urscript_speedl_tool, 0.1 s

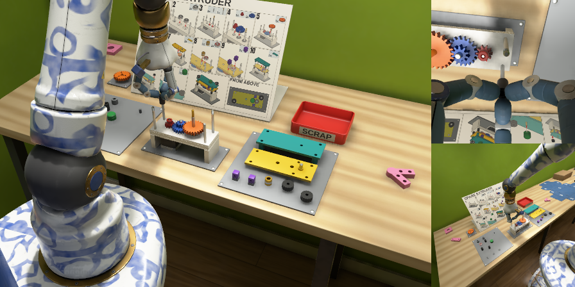R -136 572 914, 1 100 1, -65 0 76, 8, tips 0 -13 133, 10 5 133, -10 6 132. Base. Camera 694, -1 62 79, 100 1 0

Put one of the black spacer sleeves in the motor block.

speedl(in_tool([0.000, 0.000, 0.000, 0.00, 0.00, 0.00]), a=5)
rq_move(255)
set_thumb([0.000, 0.000, 0.000])
set_index([0.000, 0.000, 0.000])
set_middle([0.000, 0.000, 0.000])
set_base([0.000, 0.000, 0.00])
